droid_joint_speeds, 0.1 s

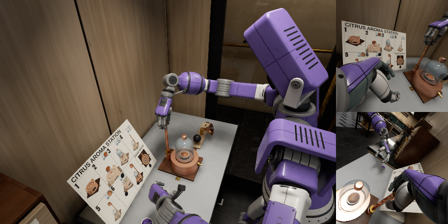R joints 83 26 -58 70 95 -83 -48, 524 -55 1119, 0 0 -100, 4 100 0, 26, tips 15 26 124, 23 67 125, 6 67 125, -10 40 66. L joints 16 74 -27 112 102 -29 17, 397 217 1013, -7 -71 -70, -100 9 0, 44, tips 15 -17 124, 24 -76 125, 6 -76 125, -10 -40 66. Torso joints 531. Base. Camera 139 681 1749, 37 -74 -55, -91 -41 -5

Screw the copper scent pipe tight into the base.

[0.00, 0.00, 0.00, 0.00, 0.00, 0.00, 0.00, 0.79, 0.001, 0.053, -0.001, 0.000, -0.032, -0.001, 0.000, -0.052, -0.001, 0.000, 0.000, 0.000, 0.00, 0.00, 0.00, 0.00, 0.00, 0.00, 0.00, 0.54, 0.000, 0.000, 0.000, 0.000, 0.000, 0.000, 0.000, 0.000, 0.000, 0.000, 0.000, 0.000, 0.000, 0.000, 0.000, 0.00]
